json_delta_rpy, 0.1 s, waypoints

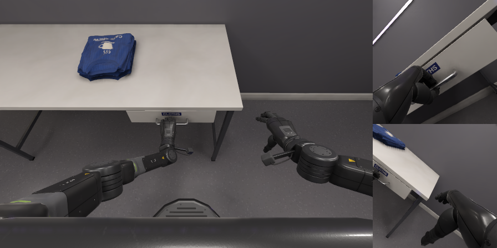R 365 -276 932, 34 4 -94, 93 9 34, 96, tips 15 -13 123, 21 105 124, 4 106 126, -12 107 122, -28 105 102. L 548 69 710, 71 0 -70, -70 0 -71, 0, tips 15 -44 122, 21 -53 124, 4 -51 123, -12 -53 120, -27 -59 109. Base. Head 0 57. Camera 61 -2 1470, 54 0 -84, 0 -100 0

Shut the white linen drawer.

{"right": {"position": {"x": -0.9, "y": 0.1, "z": 0.4}, "rotation": {"roll": 0.7, "pitch": 0.1, "yaw": 0.5}, "thumb": {"thumb_x": 0.1, "thumb_y": -0.1, "thumb_z": 0.0}, "index": {"index_x": -0.1, "index_y": 0.1, "index_z": 0.0}, "middle": {"middle_x": 0.0, "middle_y": 0.2, "middle_z": 0.0}, "ring": {"ring_x": 0.1, "ring_y": -0.1, "ring_z": 0.0}, "little": {"little_x": 0.7, "little_y": 0.2, "little_z": 0.4}}, "left": {"position": {"x": 2.4, "y": 0.3, "z": 1.1}, "rotation": {"roll": 0.0, "pitch": 0.1, "yaw": 0.0}, "thumb": {"thumb_x": 3.2, "thumb_y": -17.9, "thumb_z": -8.3}, "index": {"index_x": -0.3, "index_y": 8.0, "index_z": -3.7}, "middle": {"middle_x": 0.2, "middle_y": -0.1, "middle_z": -0.3}, "ring": {"ring_x": -0.5, "ring_y": 1.1, "ring_z": -0.4}, "little": {"little_x": -0.7, "little_y": -0.4, "little_z": 0.6}}, "base": {"forward": -0.6, "left": 0.4, "turn_left": 0.0}, "head": {"pan": -0.1, "tilt": -0.1}}
